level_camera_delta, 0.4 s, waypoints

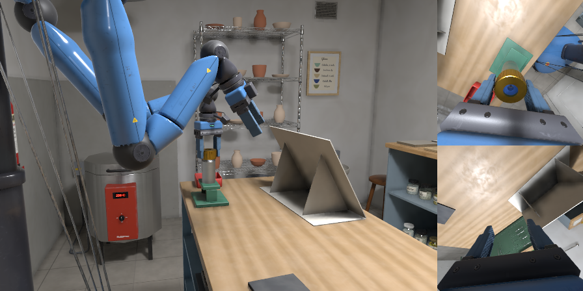R 107 99 913, 52 84 13, 20 -27 94, 70. L -38 234 1192, 0 100 0, -83 0 -56, 61. Base. Camera 414, 0 17 99, 100 1 0

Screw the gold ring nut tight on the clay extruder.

L500500500500500500488 B500500500
